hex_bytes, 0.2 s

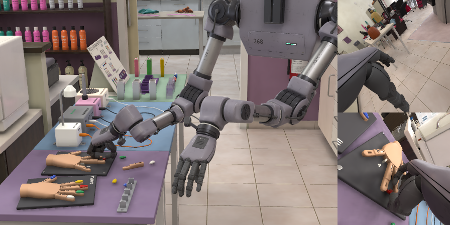R -261 720 1749, -3 94 34, -98 -9 15, 9, tips 16 30 108, 22 63 109, 5 44 74, -11 40 66, -27 38 59. L 38 600 1258, -11 99 -9, 48 14 87, 96, tips 15 12 123, 26 -105 124, 5 -106 125, -16 -106 122, -40 -102 103. Base. Camera 739, -1 30 95, 100 2 0

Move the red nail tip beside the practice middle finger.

7EE7F17CE8308B9801E8D800800800800800800800800800800800800800800800800800800800800800000800800800800800800800800800800800800800800800800800800
